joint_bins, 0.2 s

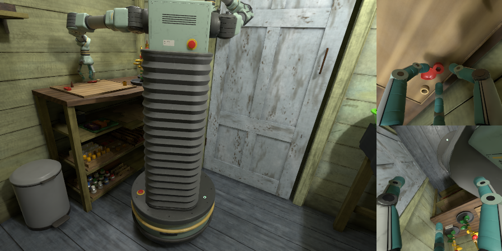R joints 103 27 -49 140 -98 139 161, 238 -138 1171, 0 0 -100, 0 100 0, 142, tips 0 -82 147, 71 41 147, -71 41 147. L joints 78 80 -99 63 -106 83 88, 376 682 851, 0 0 -100, -63 77 0, 46, tips 0 31 147, 27 -16 147, -27 -16 146. Torso joints 382. Base. Camera -1017 -82 1117, 92 1 -39, 4 -100 6

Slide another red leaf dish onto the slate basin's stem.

128 128 128 128 128 128 128 255 128 128 128 128 128 128 128 128 128 120 125 128 123 135 119 129 83 128 128 128 128 128 128 128 128 128 128 128 128 128
